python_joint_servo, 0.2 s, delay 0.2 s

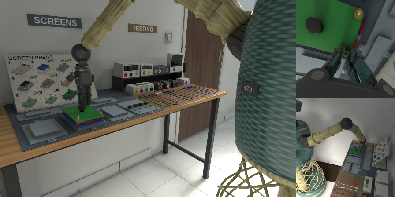R joints 138 37 0 101 -44 -39 -25, 700 -508 58, 0 0 -100, 57 -82 0, 15. Torso joints 621. Base. Camera 487 412 349, -10 -95 -29, -99 10 3
arm.servo_j([2.404, 0.649, -0.008, 1.757, -0.773, -0.689, -0.444])
arm.gripper.move(0.015)
torso.move(0.621)
base.move(0.000, 0.000, 0.000)

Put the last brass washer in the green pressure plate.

arm.servo_j([2.408, 0.650, -0.008, 1.758, -0.772, -0.692, -0.445])
arm.gripper.move(0.030)
